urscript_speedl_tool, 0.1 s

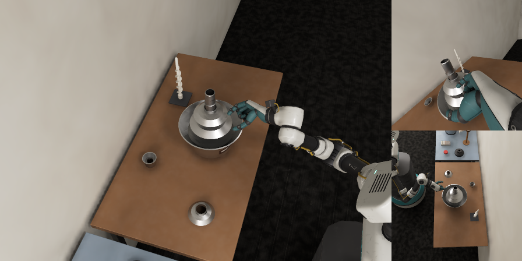R 89 1141 916, -82 54 -17, -20 0 98, 39, tips 14 9 124, 15 84 125, 6 43 74, -10 41 67, -21 39 60. Base. Camera 1397, -3 79 61, 100 4 0

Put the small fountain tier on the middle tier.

speedl(in_tool([-0.016, -0.189, 0.124, 0.53, -0.04, -0.35]), a=5)
rq_move(150)
set_thumb([0.000, 0.000, 0.000])
set_index([0.000, 0.000, 0.000])
set_middle([0.000, 0.000, 0.000])
set_ring([0.000, 0.000, 0.000])
set_little([0.000, 0.000, 0.000])
set_base([0.000, 0.000, 0.00])
